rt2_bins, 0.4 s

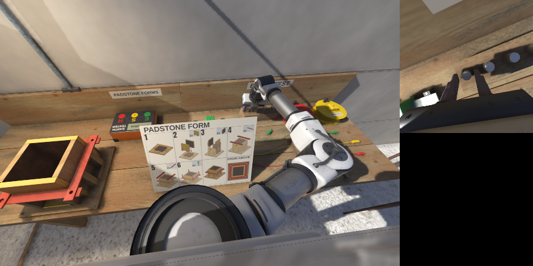R 806 -346 80, 33 -5 -94, -16 -99 0, 35. Base. Camera 244 -8 647, 60 -7 -80, -11 -99 0

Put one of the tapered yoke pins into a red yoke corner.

0 129 128 124 128 128 128 255 128 128 128
